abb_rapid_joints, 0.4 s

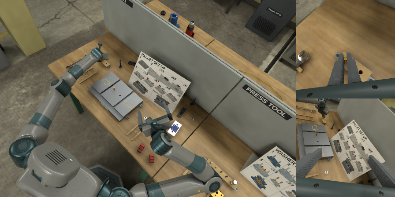R joints 81 54 -34 143 -104 89 28, 524 -188 386, 75 43 -50, 63 -70 35, 128. L joints 73 24 -55 43 -144 68 42, 936 409 49, 53 26 -81, 43 -90 0, 9. Torso joints 684. Base. Camera 86 -272 1239, 49 13 -86, 42 -90 10
T_ROB_R: MoveAbsJ [80.8,54.2,-34.0,143.1,-104.2,88.9,28.5], vmax, fine, tool0;
T_ROB_R: g_MoveTo 128.0;
T_ROB_L: MoveAbsJ [72.9,24.0,-55.0,43.5,-144.5,68.3,41.7], vmax, fine, tool0;
T_ROB_L: g_MoveTo 8.6;
Set_torso [684.1];
Set_base [0.0,0.0,0.0];

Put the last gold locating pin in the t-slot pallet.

T_ROB_L: MoveAbsJ [74.3,25.5,-54.7,47.6,-143.3,71.9,40.9], vmax, fine, tool0;
T_ROB_L: g_MoveTo 0.0;
